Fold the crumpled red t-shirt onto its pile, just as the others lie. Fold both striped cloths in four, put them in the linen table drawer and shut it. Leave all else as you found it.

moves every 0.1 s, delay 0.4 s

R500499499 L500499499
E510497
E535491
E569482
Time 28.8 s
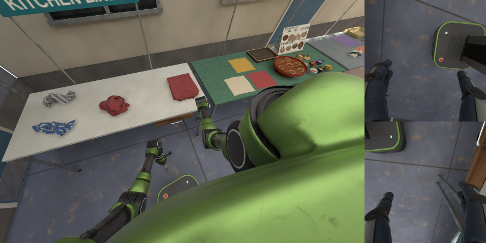C560 R543731376500600500451500587126t500425646i512574647m488574647e539649309 L463747300500600500548500413126t500575645i512426647m488426647e447656236 E471560

E601474
L499500499 E620469
E623468
E608472
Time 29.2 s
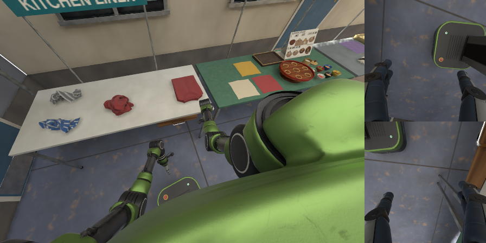C559 R553731372500600500458500591126t500425646i512574647m488574647e545650306 L468747302500600500542500409126t500575645i512426647m488426647e447656240 E475558

E577480
hold
hold
hold
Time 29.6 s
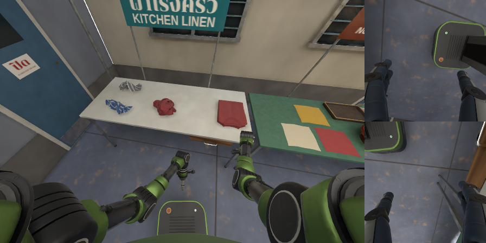C552 R613734329500600500506500600126t500425646i512574647m488574647e574652274 L505750307500600500494500400126t500575645i512426647m488426647e457658262 E503551

hold
hold
hold
hold
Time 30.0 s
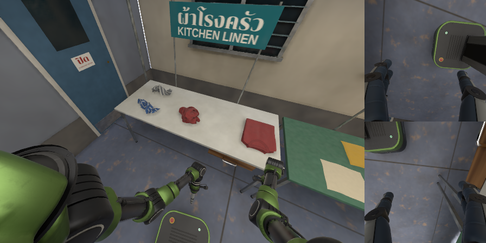C549 R630735303500600500526500597126t500425646i512574647m488574647e581653258 L520751304500600500474500403126t500575645i512426647m488426647e464659269 E515548

R498499500501502499500 L499498501501499499500
R498499500503504499500 L499496504501497498500
R498498500505508498500 L499493509502493497500
R499498501508511497500 L498490514503490496500
R498497501510515496500 L498487519504487494500
R498497501512518496500 L497484522504485493500
R497495502513520496500 L497482524505484493500
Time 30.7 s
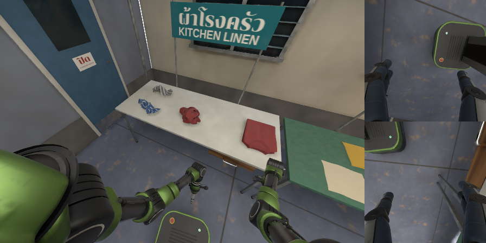C549 R630735303500600501527499596126t500425646i512574647m488574647e581653257 L520750304501600500475501403126t500575645i512426647m488426647e464660269 E515548

R497494501513521496500 L495481525505483493500
R496491501513521497500 L495479525505483492500
R496489500513521498500 L493478524505483492500
R495488499513521498500 L492477524505483492500
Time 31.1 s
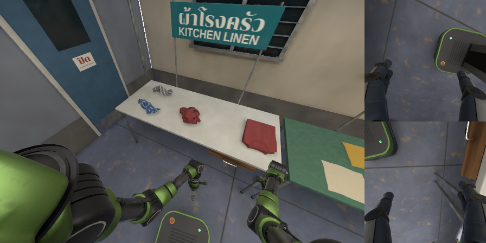C549 R630734304505599510541489591126t500425646i512574647m488574647e578655252 L520747309506600504487505401126t500575645i512426647m488426647e461660268 E515548

R495486499513521499500 L491476524505483492500
R494484498513522500500 L490475523504482492500
R493482498513522501500 L489474523505482492500
R492481497512522501500 L488473522504482492500
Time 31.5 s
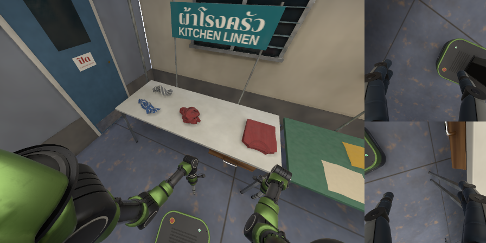C549 R630732305512597522559475577126t500425646i512574647m488574647e573658246 L519740318513599511506510401126t500575645i512426647m488426647e457661265 E515548

R492480496512522502500 L487472522505483492500
R490478496512522503500 L486471521504483492500
R490476495512522504500 L485470520504483492500
R488474494512521505500 L484468520504483492500
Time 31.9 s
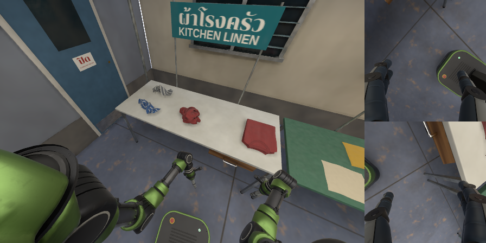C549 R628728305519593531575466556126t500425646i512574647m488574647e568660239 L517733326518597518526513404126t500575645i512426647m488426647e453662262 E515548

R487473494512521505500 L483468518505483492500
R486471493512521506500 L482466517505483491500
R485469493513521507500 L481465516505483491500
R483467493513520508500 L480464515504483491500
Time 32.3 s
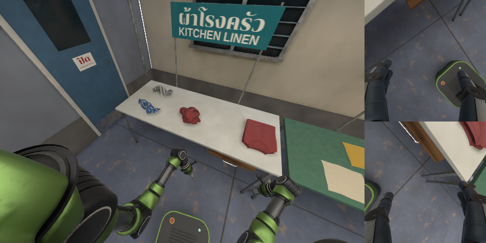C549 R626721304525589538587462532126t500425646i512574647m488574647e562662233 L513724333522594526545514412126t500575645i512426647m488426647e450662259 E515548

R482466493513520509500 L479463514504483491500
R480464492512519510500 L478462513504483491500
R479463492512518511500 L478461512505483490500
R477461492512518512500 L477460510505483490500
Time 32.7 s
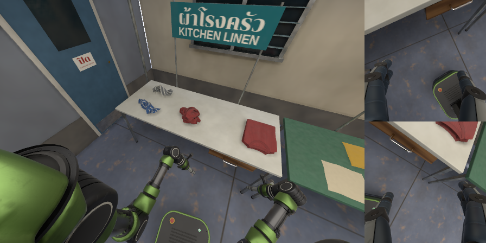C549 R622712302529586543594465506126t500425646i512574647m488574647e554662226 L508713339525590535562513422126t500575645i512426647m488426647e448662254 E515548

R476460492513517513500 L477459508505483490500
R476461492512516512500 L478461506504485491500
R478464492511514511500 L481465505504486492500
R482471494508510509500 L485473503503489494500
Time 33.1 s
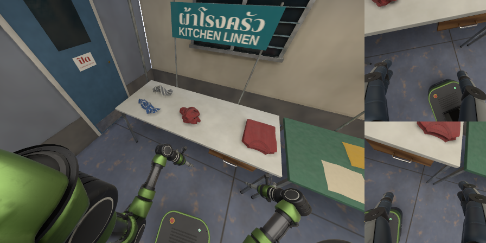C549 R617701300530583547595476481126t500425646i512574647m488574647e547661221 L501701344527586544576509436126t500575645i512426647m488426647e447662249 E515548

R487479496506507507500 L489480502502492495500
R493488498 L493488501
hold
hold
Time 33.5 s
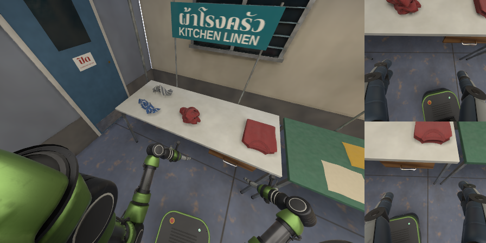C549 R609689298529580553592492462126t500425646i512574647m488574647e539660217 L494689347527581552587503450126t500575645i512426647m488426647e446661244 E515548

R499499499
L500499499
hold
hold
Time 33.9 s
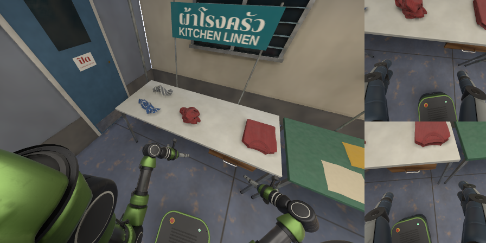C549 R606684298527579555590500456126t500425646i512574647m488574647e536659215 L492684348527579555590500456126t500575645i512426647m488426647e447661242 E515548

hold
hold
R500499498 L500499499
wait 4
B503502499
B509506498
L499500500 B517510496
B523514495
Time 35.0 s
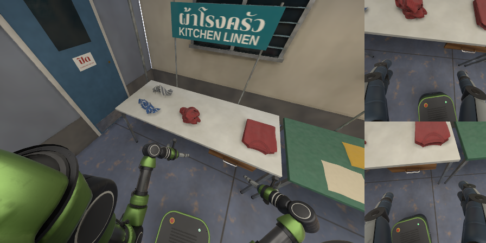C549 R606684297527579555590500456126t500425646i512574647m488574647e535659215 L492684348527579555590500456126t500575645i512426647m488426647e447661242 E515548

B529518493
B535521492
B541524490
R499500501 B546527489
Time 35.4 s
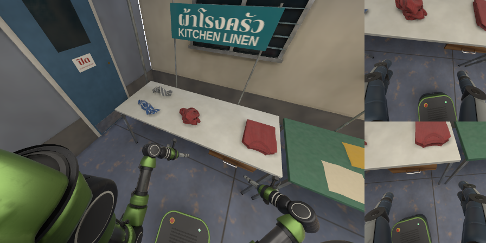C548 R606683298527579555590500456126t500425646i512574647m488574647e535659217 L491683348527579556590500456126t500575645i512426647m488426647e446661244 E515548

B551530488
B554533487
B557534486
B559535486
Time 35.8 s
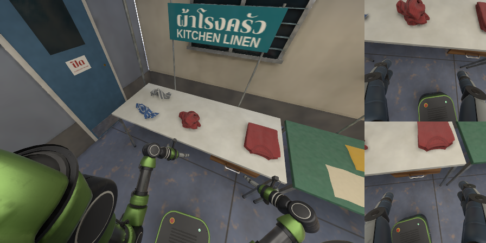C548 R606683298527579555590500456126t500425646i512574647m488574647e535659216 L492684348527579555590500456126t500575645i512426647m488426647e447661243 E515548

B561537486
B562538485
B563537485
B562536485
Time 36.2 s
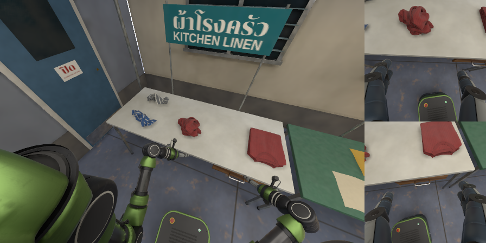C549 R606684298527579555590500456126t500425646i512574647m488574647e535659215 L492684348527579555590500456126t500575645i512426647m488426647e446661242 E515548

B560536486
B558535486
B555533487
B552531488
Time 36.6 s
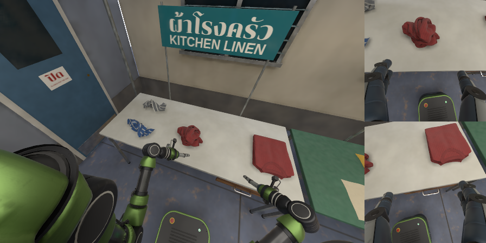C549 R606683297527579555590500456126t500425646i512574647m488574647e536659215 L492684348527579555590500456126t500575645i512426647m488426647e447661242 E515548

B547528489
B542525490
B537522491
B532519492
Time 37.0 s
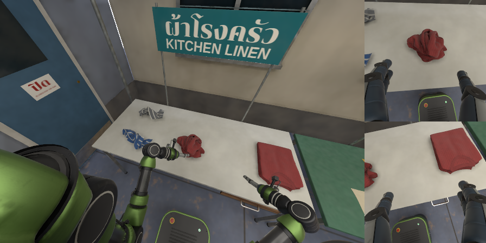C549 R606684297527579555590500456126t500425646i512574647m488574647e535659214 L492684347527579555590500456126t500575645i512426647m488426647e447661241 E515548

B525515494
B518511496
B512507497
B506504498
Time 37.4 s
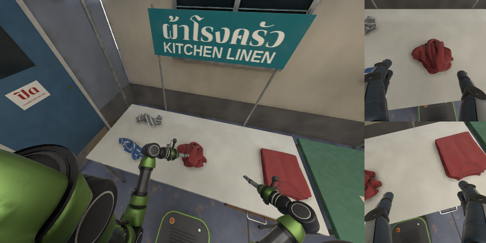C549 R606683297527579555590500456126t500425646i512574647m488574647e535659214 L492684347527579555590500456126t500575645i512426647m488426647e447661241 E515548

hold
hold
hold
hold
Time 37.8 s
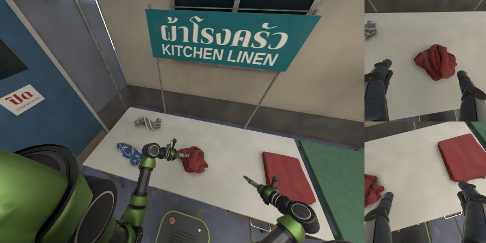C549 R606683296527579555590500456126t500425646i512574647m488574647e535659213 L492684347527579555590500456126t500575645i512426647m488426647e447661240 E515548

hold
hold
hold
hold
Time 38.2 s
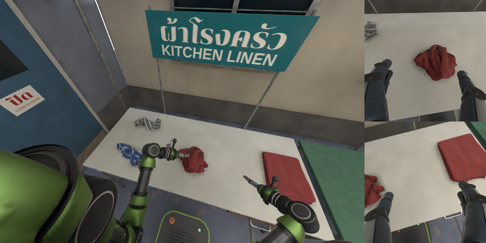C548 R606683297527579555590500456126t500425646i512574647m488574647e535659215 L492684348527579555590500456126t500575645i512426647m488426647e446661242 E515548

E499500
E485507
E462518
E442527
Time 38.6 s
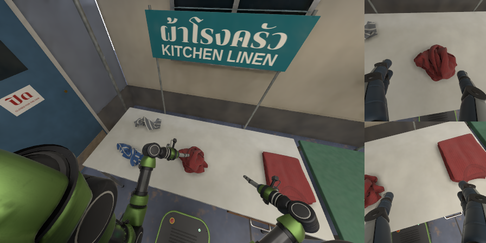C549 R606684297527579555590500456126t500425646i512574647m488574647e535659215 L492684348527579555590500456126t500575645i512426647m488426647e447661242 E515548

E442527
E460519
hold
hold
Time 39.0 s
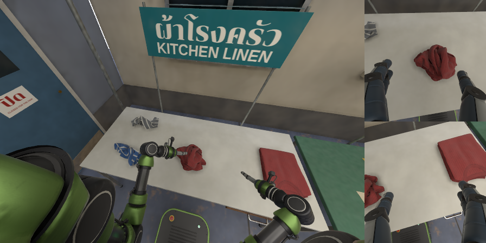C550 R602683303524579556592500461126t500425646i512574647m488574647e536658217 L485683347524579557592500461126t500575645i512426647m488426647e446660240 E512549

hold
hold
hold
hold
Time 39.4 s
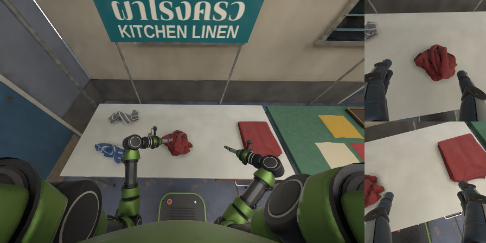C555 R586681323512579560598500480126t500425646i512574647m488574647e538657226 L462681343512579560598500480126t500575645i512426647m488426647e445659230 E500555

L503503501499500500500t500494500i500506500m500506500
L508508502498499500500t500488500i500512500m500512500
L516516505496498501500t500488500i500512500m500512500
L523523508495497501500t500489500i500511500m500511500
L531531512493497501500t500489500i500511500m500511500
L537536514492496501500t500489500i500511500m500511500
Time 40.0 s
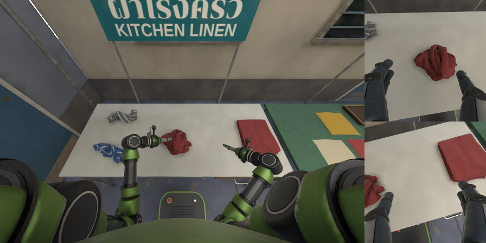C556 R585681324512579560598500481126t500425646i512574647m488574647e538657226 L462682343512579560598500481124t500571646i512430647m488430647e445659230 E500555

L541540515491496501500t500489500i500511500m500511500
L542541515490495501500t500497500i500502500m500502500
L539539514491496501500t500485499i500511500m500511500
L534534512492496501500t500498500i500501500m500501500
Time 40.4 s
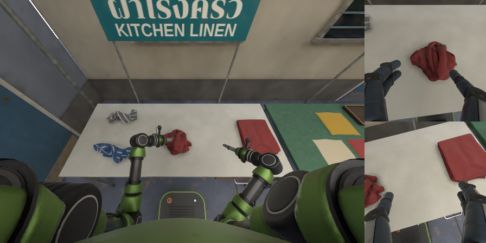C556 R585681324512579560598500481126t500425646i512574647m488574647e538657226 L469690346509583555599500484094t500556646i512445647m488445647e444659233 E500555

L527526509494497501500t500486498i500512499m500512499
L519518506t500504500i500499500m500499500
L511510503498499500500i500498500m500498500
L505505501
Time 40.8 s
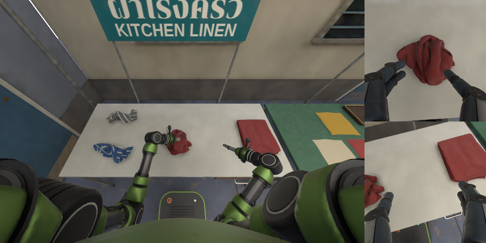C556 R585681324512579560598500481126t500425646i512574647m488574647e538657226 L482703351505588547599500489072t500544646i512455647m488455647e443660241 E500555

hold
hold
hold
L500503501
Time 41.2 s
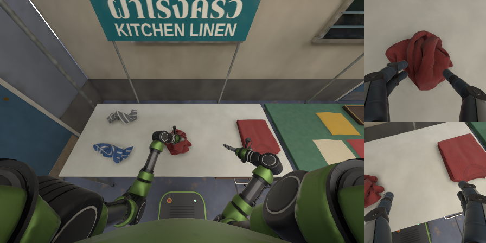C556 R585681324512579560598500481126t500425646i512574647m488574647e538657226 L488709353503590543600500492072t500545646i512456647m488456647e445659247 E500555

L500507503
L501514507
L502521510
L503529514
L503534516
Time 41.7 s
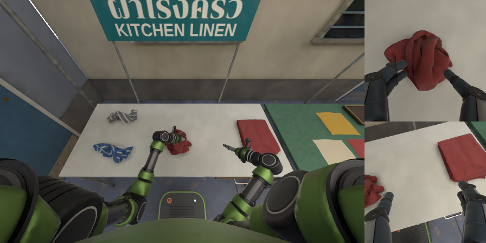C556 R585681324512579560598500481126t500425646i512574647m488574647e538657226 L488709353503590542600500492074t500547646i512455647m488455647e445659248 E500555

L503534516
L503532515
L503524511
L502518508
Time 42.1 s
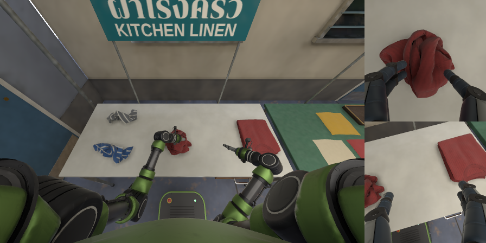C556 R585681324512579560598500481126t500425646i512574647m488574647e538657226 L489715356503591542600500492074t500547646i512455647m488455647e446659251 E500555

hold
hold
hold
hold
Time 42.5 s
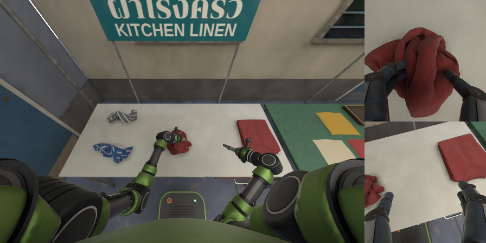C556 R585681324512579560598500481126t500425646i512574647m488574647e538656226 L490726361503591542600500492074t500547646i512455647m488455647e448658257 E500555

Lm500499500
hold
Lt500496500i500504500m500504500
Lt500495500i500505500
Lm500505500
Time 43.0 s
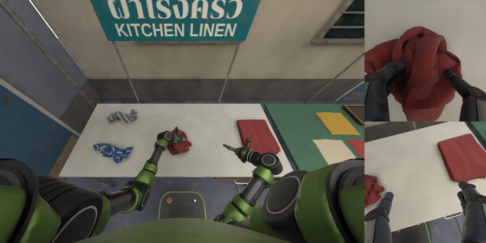C556 R585681324512579560598500481126t500425646i512574647m488574647e538656226 L490728363503590543600500492075t500547646i512455647m488455647e448658259 E500555

Lt500495500i500505500m500505500
Lt500495500i500505500m500505500
Lt500495500i500505500m500505500
Lt500495500i500505500m500505500
Lt500495500i500505500m500505500
Lt500495500i500505500m500505500
